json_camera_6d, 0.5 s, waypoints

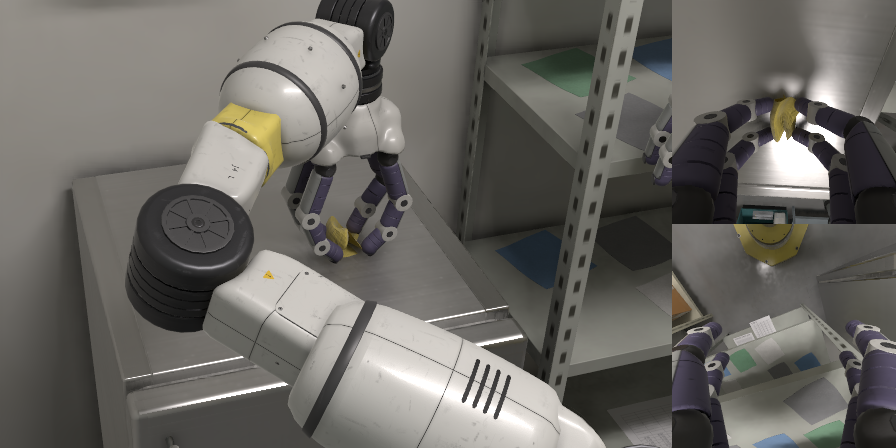R 571 -84 1500, -3 83 55, -100 -5 1, 202, tips 29 -117 235, 29 116 235, -29 116 235, -29 -116 235. L 13 16 1601, -3 84 55, 92 -19 34, 31, tips 30 29 234, 29 -28 233, -29 -28 234, -29 28 234. Camera 1768, 3 -83 -55
{"right": {"position": [0.571, -0.084, 1.500], "rotation": [-0.032, 0.549, -0.835, -0.999, -0.046, 0.009], "gripper": 0.202, "thumb": [0.029, -0.117, 0.235], "index": [0.029, 0.116, 0.235], "middle": [-0.029, 0.116, 0.235], "ring": [-0.029, -0.116, 0.235]}, "left": {"position": [0.013, 0.016, 1.601], "rotation": [-0.387, -0.517, 0.764, 0.921, -0.186, 0.341], "gripper": 0.031, "thumb": [0.030, 0.029, 0.234], "index": [0.029, -0.028, 0.233], "middle": [-0.029, -0.028, 0.234], "ring": [-0.029, 0.028, 0.234]}}

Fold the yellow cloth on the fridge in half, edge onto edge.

{"right": {"position": [0.571, -0.084, 1.500], "rotation": [-0.032, 0.549, -0.835, -0.999, -0.046, 0.008], "gripper": 0.202, "thumb": [0.029, -0.117, 0.235], "index": [0.029, 0.116, 0.235], "middle": [-0.029, 0.116, 0.235], "ring": [-0.029, -0.116, 0.235]}, "left": {"position": [0.019, 0.016, 1.604], "rotation": [-0.387, -0.517, 0.764, 0.921, -0.186, 0.341], "gripper": 0.089, "thumb": [0.030, 0.057, 0.235], "index": [0.029, -0.059, 0.234], "middle": [-0.029, -0.059, 0.234], "ring": [-0.029, 0.060, 0.234]}}
